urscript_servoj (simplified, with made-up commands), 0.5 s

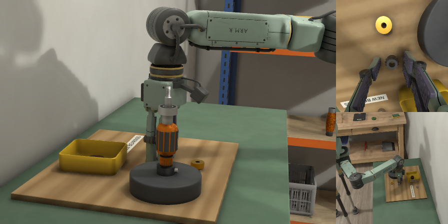R joints 71 99 -86 102 -81 92 -134, 701 -166 856, 0 0 -100, 25 97 0, 44. Torso joints 607. Camera 502 691 1160, 21 -95 -24, -97 -23 3
servoj([1.2359, 1.7235, -1.4981, 1.7772, -1.4054, 1.6106, -2.3375])
rq_move(162)
set_torso([0.607])

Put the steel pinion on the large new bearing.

servoj([1.2365, 1.7177, -1.5044, 1.7802, -1.4127, 1.6037, -2.3359])
rq_move(217)
